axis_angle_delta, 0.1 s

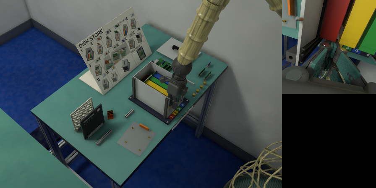R 634 -226 98, 8 12 -99, -55 -82 -15, 0. Base. Camera 699 627 1187, 6 -63 -77, -99 -10 0

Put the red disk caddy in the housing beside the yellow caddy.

position: -1.7 1.1 2.3; rotation: -0.91 0.37 0.20 0.5; gripper: 3.2
base: 0.0 0.0 0.0
